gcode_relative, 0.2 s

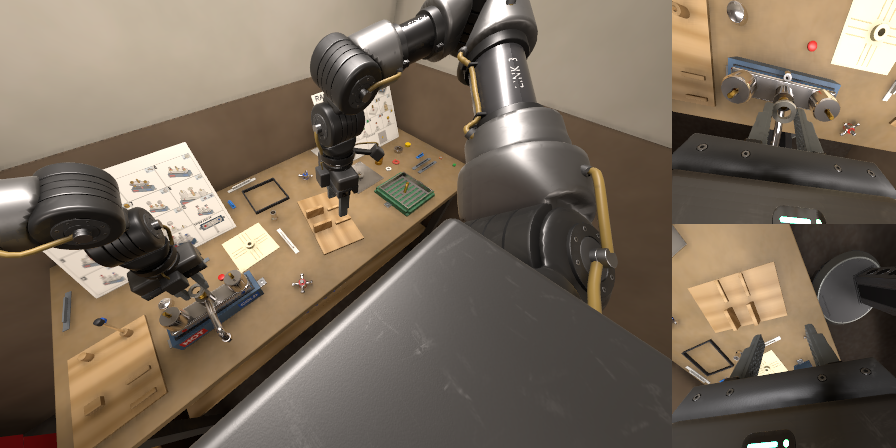R 399 -300 233, 0 0 -100, -96 27 0, 57. L 461 70 154, 0 0 -100, -2 -100 0, 30. Base. Camera 107 -48 643, 47 -40 -79, -65 -76 0

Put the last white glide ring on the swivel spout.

T2 G91 G1 X0.1 Y-0.3 Z-13.7 A0.0 B0.0 C0.0 S20.6
